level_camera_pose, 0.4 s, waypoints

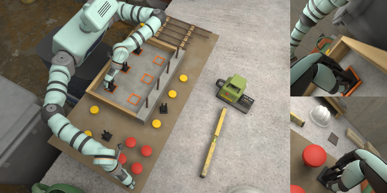R -77 973 107, -1 100 0, 71 1 -71, 41, tips 13 12 105, 17 67 106, 4 65 105. L -193 978 591, -6 99 -16, 49 17 86, 27, tips 12 -18 104, 17 -58 105, 3 -57 106. Base. Camera 1217, 0 88 47, 100 0 0
R481743277499600500571501429041t500500500i500500500m500500500 L452745398494599484549517586027t500500500i500500500m500500500 B500500500

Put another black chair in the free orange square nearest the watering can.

R481748277499600500571500429028t500506500i501491500m500492500 L453734398494599484545517588052t500511500i500486500m500486500
